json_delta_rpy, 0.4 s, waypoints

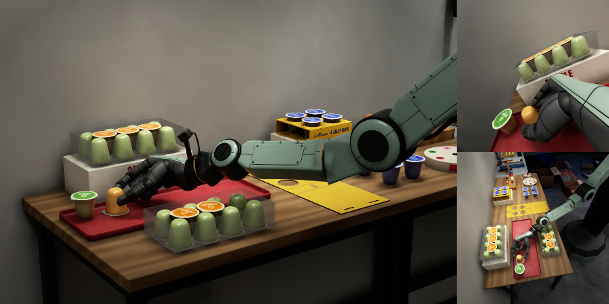R 926 -16 45, 63 62 -47, 71 -71 0, 32, tips 19 21 149, 20 91 150, 8 53 90, -13 49 80. Camera 9 1258 588, 44 -85 -28, -89 -46 -1

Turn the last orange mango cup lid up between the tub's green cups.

{"arm": {"position": {"x": 4.1, "y": 3.4, "z": -14.3}, "rotation": {"roll": -0.1, "pitch": 0.1, "yaw": -0.1}, "grip": 0.18, "thumb": {"thumb_x": 0.1, "thumb_y": 7.5, "thumb_z": 0.0}, "index": {"index_x": 0.1, "index_y": -8.5, "index_z": 0.0}, "middle": {"middle_x": -0.5, "middle_y": 0.1, "middle_z": -0.1}, "ring": {"ring_x": 0.0, "ring_y": 0.2, "ring_z": -0.9}}}
